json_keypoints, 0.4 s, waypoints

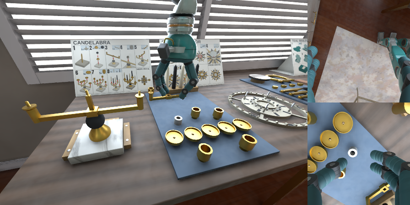R 405 -270 137, 0 1 -100, 90 43 1, 37, tips 0 -28 146, 12 27 146, -12 27 147. L 221 468 396, 0 0 -100, 0 -100 0, 126, tips 0 75 145, 12 -74 147, -12 -74 147. Base. Head -34 30. Camera 182 -50 278, 72 -48 -50, -56 -83 0
{"right": {"points": [404.2, -271.0, 257.2, 379.0, -282.7, 137.1, 430.4, -258.2, 137.4], "thumb": [0.0, -27.5, 145.7], "index": [11.5, 26.6, 146.2], "middle": [-11.5, 26.6, 146.8]}, "left": {"points": [220.5, 468.3, 516.2, 220.9, 395.2, 396.3, 220.6, 541.3, 396.2], "thumb": [0.0, 75.1, 145.4], "index": [11.5, -74.1, 146.5], "middle": [-11.5, -74.1, 146.5]}, "base": [0.0, 0.0, 0.000], "head": [-0.592, 0.523]}

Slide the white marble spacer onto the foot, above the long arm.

{"right": {"points": [395.8, -304.1, 167.7, 373.5, -321.1, 47.5, 417.7, -284.8, 47.8], "thumb": [0.0, -27.2, 145.5], "index": [11.5, 26.3, 146.1], "middle": [-11.5, 26.2, 146.9]}, "left": {"points": [220.7, 468.2, 516.3, 221.0, 395.1, 396.3, 220.7, 541.2, 396.3]}, "base": [0.0, -0.2, 0.000]}
